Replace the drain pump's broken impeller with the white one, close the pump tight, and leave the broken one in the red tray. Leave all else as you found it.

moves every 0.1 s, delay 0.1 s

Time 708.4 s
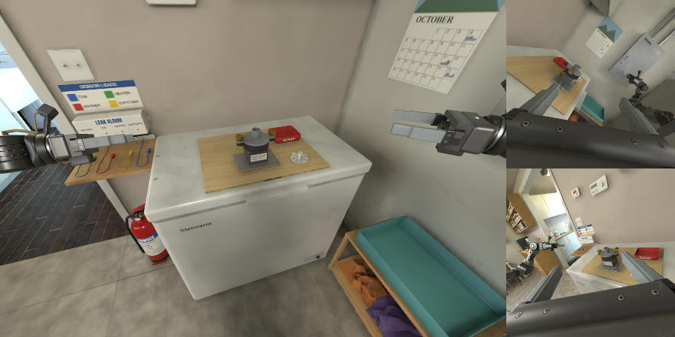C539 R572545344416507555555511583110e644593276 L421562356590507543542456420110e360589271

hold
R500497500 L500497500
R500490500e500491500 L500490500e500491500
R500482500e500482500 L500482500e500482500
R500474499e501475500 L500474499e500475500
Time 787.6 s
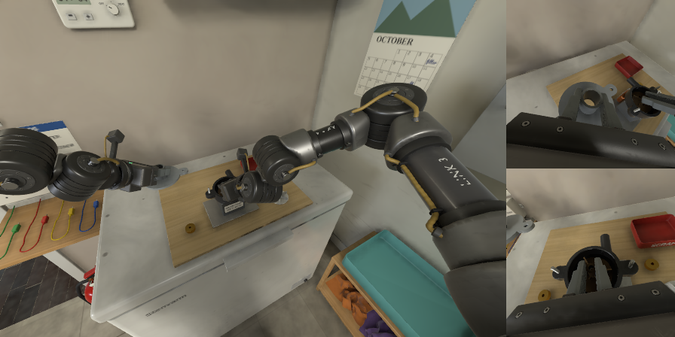C539 R477609363452558566582500558017e565540338 L431592360525557578595500470033e363527276

R501477498
R501474497
R501476498
R500477500
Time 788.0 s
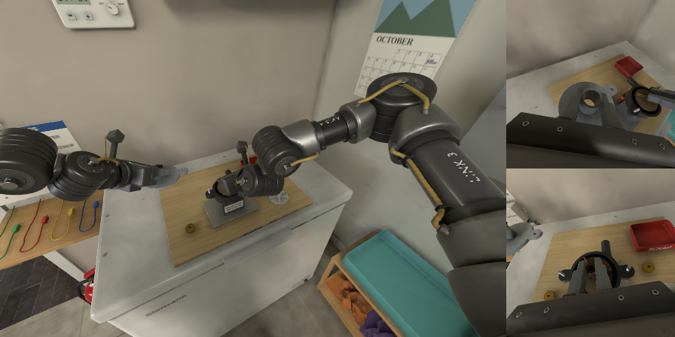C539 R477602363452557567582501558017e565535337 L431592360525557579595500470033e363527276

R500480501
R500487500
hold
hold
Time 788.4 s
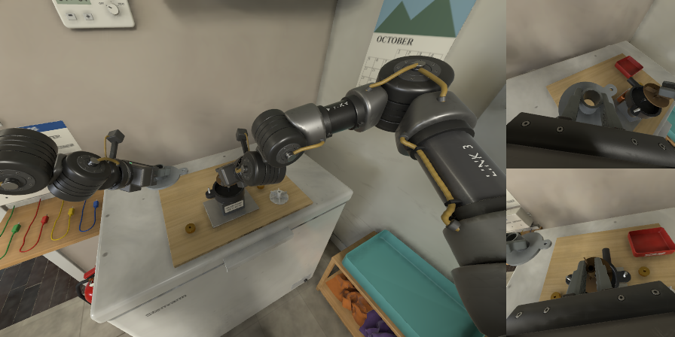C539 R477594363452557567582501558017e565529335 L431592360525557578595500470033e363527276

R500500500
hold
R503500505
R507499514500502500500e508500499
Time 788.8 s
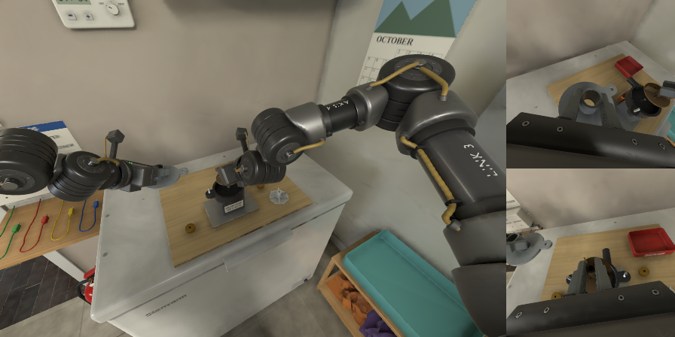C539 R477594363452557567582501558017e565529335 L431592360525557578595500470033e363527276

R512499526500504500500
R517499538500506499500
R521499546499507499500
R523499549499507500500
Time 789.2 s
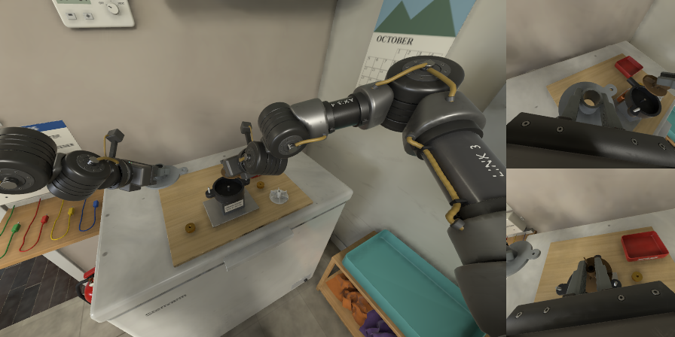C539 R481594372456558569584500554017e570530335 L431592360525557579595500470033e363527276

R524499550500507500500
R524499550501508500500e510505500
R523498550501508500500
R522497550501508501500
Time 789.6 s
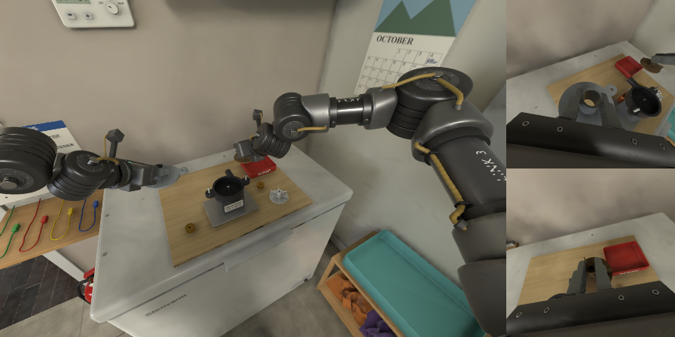C539 R491594392463559572589500545017e576533335 L431592360525557579595500470033e363527276

R523502549500508501500
R523509549501507500500
R519521541501506500500
R512536528501504500500
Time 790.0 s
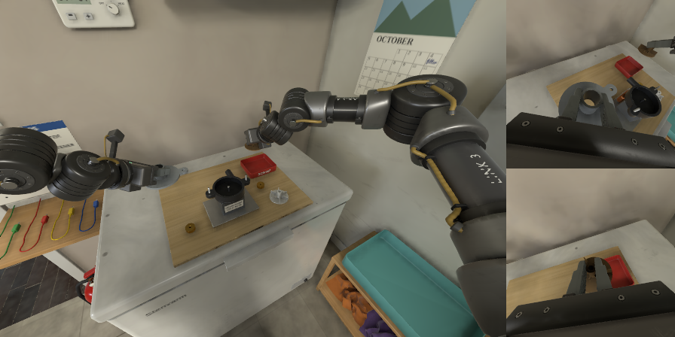C539 R500595412471558576593500536017e576537336 L431592360525557579595500470033e363527276

R506546513
R502550504501501500500e495528504
R500542500e495524503
R499531499
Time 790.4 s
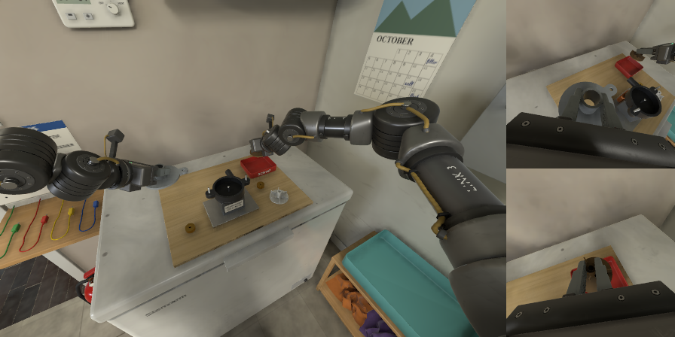C539 R503611420474558577595500532017e574548338 L431592360525557578595500470033e363527276

R500518499
hold
hold
R500499499
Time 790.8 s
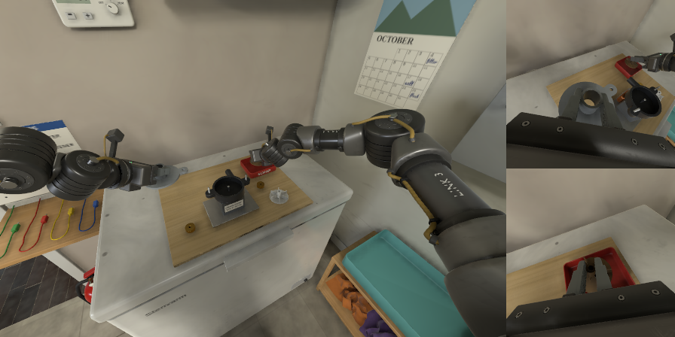C539 R503619420474557578595500532017e573553339 L431592360525557578595500470033e363526276

hold
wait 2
R500510500
R500520500
R500524500
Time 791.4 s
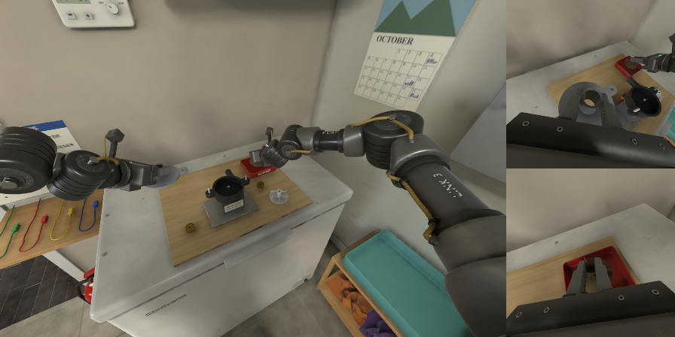C539 R503622420474557578595500532017e573554339 L431592360525557579595500470033e363527276

R500519500500500500517
R500511499
hold
hold
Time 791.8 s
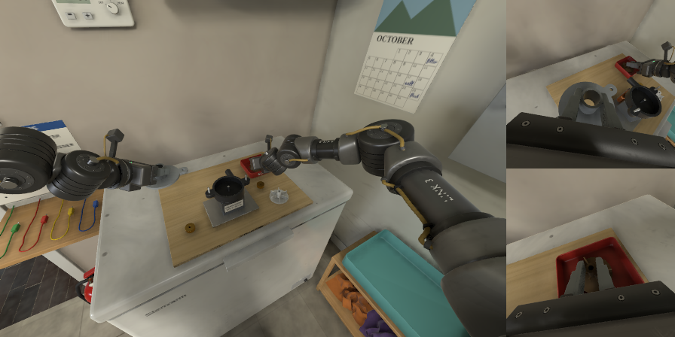C539 R503628420474557578595500532028e572559339 L431592360525557578595500470033e363526276

hold
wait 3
R501489497
R502478494
R504465488498500500500
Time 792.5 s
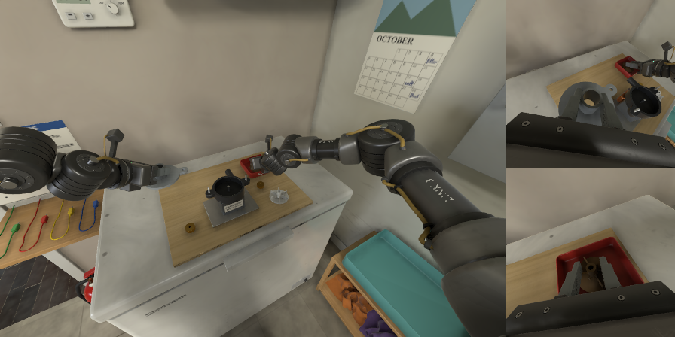C539 R503627419474557578595500532034e573558339 L431592360525557578595500470033e363526276

R507461482494501499500e511468497
R510470476488501498500e508466496
R512485471483502496500
R514496470480502495500
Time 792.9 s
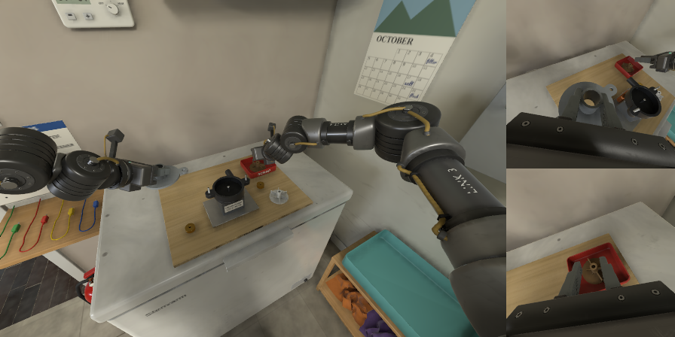C539 R505614413475563573595501531034e577547338 L431592360525557579595500470033e363527276

R514499469479502495500
R514500469479502495500
R514499468480503495500
R514499468480503494500
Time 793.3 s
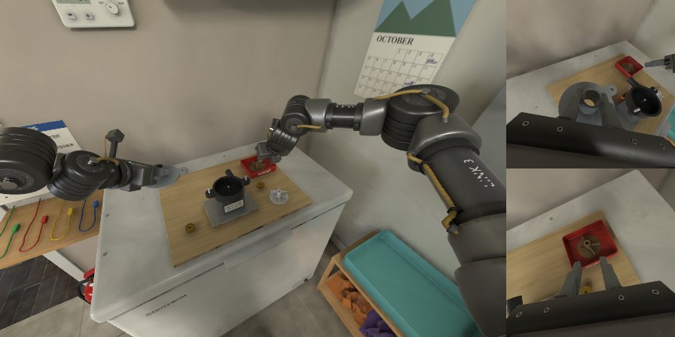C539 R511613401481582555596503528034e577540337 L431592360525557578595500470033e363527276

R514499468479503494500
R513498468479503494500e489485498
R513498468479503494500e486480497
R514498468480503494500e484475495
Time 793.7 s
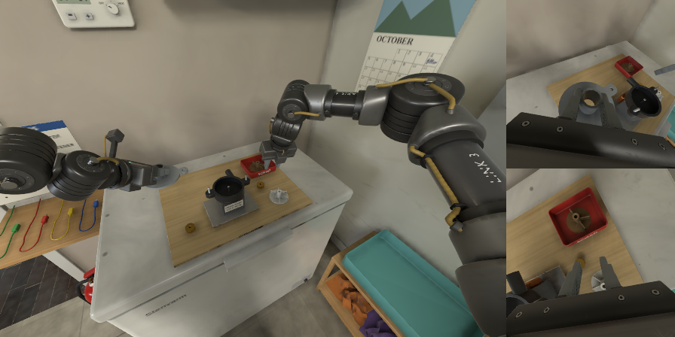C539 R516612389489594531597503524034e574535336 L431592360525557579595500470033e363527276

R514499469480503494500e484481496
R511507473483502495500e486491498
R508516480488501496500e488500501
R506520489493501497500e493505502
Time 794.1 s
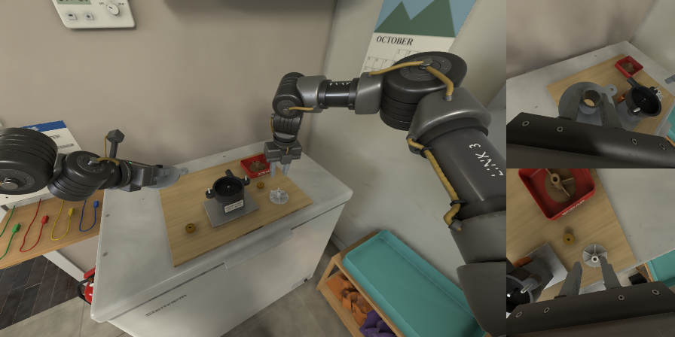C539 R521613377497600506598501520034e569528335 L431592360525557579595500470033e364527276

R502517496
R500512499499500500500
R500509499
R501505500
